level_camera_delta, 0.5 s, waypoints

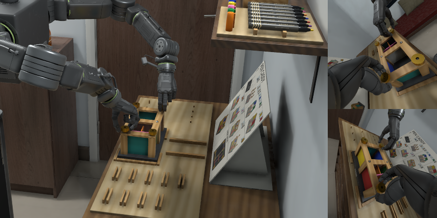R -97 750 1382, -2 100 -1, 87 2 50, 29, tips 9 19 103, 20 60 105, 5 61 105, -7 33 49, -18 34 44. L 24 748 1547, 1 100 3, -4 -3 100, 29, tips 15 -18 104, 20 -60 105, 5 -60 104, -8 -33 48, -18 -33 43. Base. Camera 868, 2 44 90, 100 -4 0

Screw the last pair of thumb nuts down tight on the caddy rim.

R505496498501435498502t503498501i500500500m500500500r499501505l500499504 L499498498497440500502t498501500i500499500m500498501r500500505l501500506 B500500500
